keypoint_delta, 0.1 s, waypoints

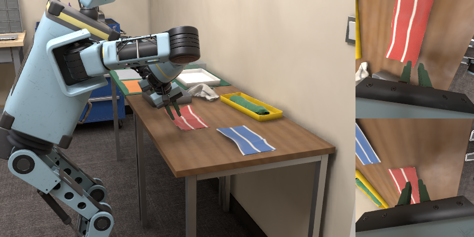R -17 537 1542, 34 91 25, -87 40 -28, 18. L -78 537 1742, 43 90 -1, -87 41 -28, 18. Base. Camera 1381, 0 34 94, 100 1 0

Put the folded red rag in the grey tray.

R504495500494505500494502500 L503496503497502499498502499 B500501500
